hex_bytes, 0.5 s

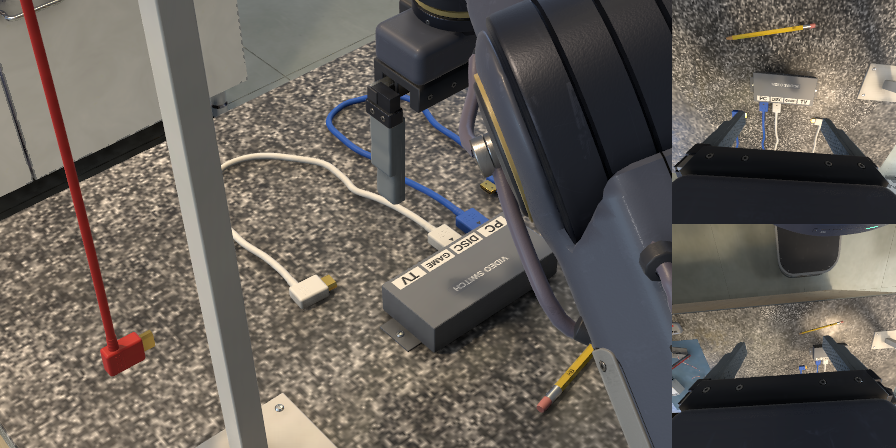R 316 361 595, 0 100 0, -79 0 -61, 110. L 55 507 649, -2 100 3, -79 0 -61, 110. Camera 641, -4 66 75, 100 6 0

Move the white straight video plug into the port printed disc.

done
